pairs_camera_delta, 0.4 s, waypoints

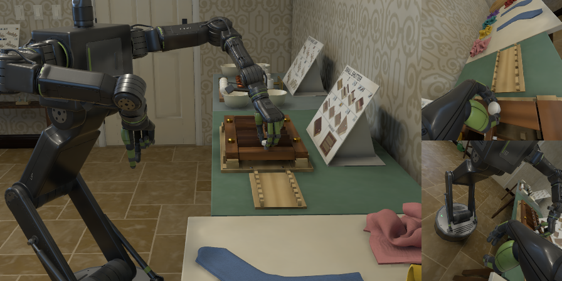R -194 49 1315, 2 95 30, -3 -30 95, 26, tips 15 26 124, 23 68 126, 7 67 125, -10 41 66, -21 39 60. L 180 4 1685, 1 95 31, -53 -25 81, 22, tips 16 -28 124, 24 -65 125, 7 -65 125, -10 -43 56, -22 -42 51. Base. Camera 588, -2 -95 -30

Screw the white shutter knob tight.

R: position x=+0 y=+0 z=+0 grip=-1 thumb thumb_x=+0 thumb_y=+0 thumb_z=+0 middle middle_x=+0 middle_y=-1 middle_z=+0 ring ring_x=+0 ring_y=+0 ring_z=+0 little little_x=+0 little_y=+0 little_z=+0 | L: position x=-1 y=-6 z=-3 rotation rx=-0.2 ry=-20.1 rz=-6.1 grip=+9 thumb thumb_x=+1 thumb_y=+5 thumb_z=+0 index index_x=+0 index_y=-5 index_z=+0 middle middle_x=+0 middle_y=-5 middle_z=+0 ring ring_x=+0 ring_y=+0 ring_z=+0 little little_x=+1 little_y=+1 little_z=+1 | base forward=+0 left=+0 turn_left=+0.0
